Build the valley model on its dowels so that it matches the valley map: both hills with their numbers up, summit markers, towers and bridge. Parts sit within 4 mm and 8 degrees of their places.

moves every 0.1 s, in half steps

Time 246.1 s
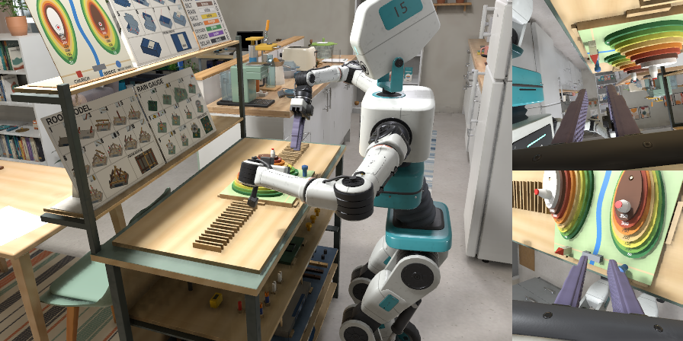C522 R532639651481586453533550580033e599586735 L515635589534536587407499537032e550609482

done
